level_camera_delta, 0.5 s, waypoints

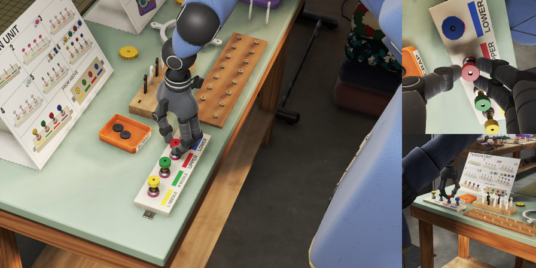R 3 1140 1164, 0 100 -1, 72 0 -70, 17, tips 0 -21 177, 15 19 177, -15 18 177. Base. Camera 2071, 4 69 72, 100 -6 0

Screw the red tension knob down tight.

R501501500500611499486t500510496i500495498m500494498 B500500500
